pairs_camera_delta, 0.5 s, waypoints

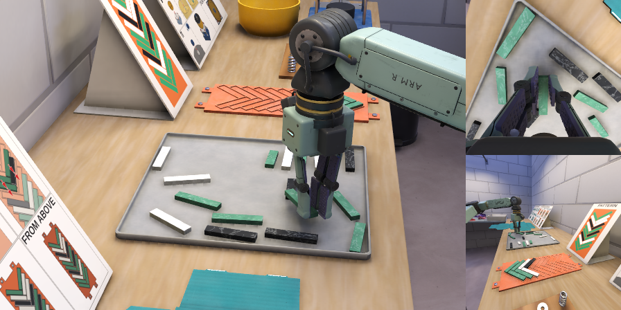R 114 69 1046, -1 89 46, -90 19 -38, 14. Base. Camera 586, 1 -89 -46

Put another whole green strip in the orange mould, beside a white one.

position x=+0 y=-64 z=+102 rotation rx=-0.9 ry=+35.3 rz=+16.1 grip=-14 | base forward=+0 left=+0 turn_left=+0.0
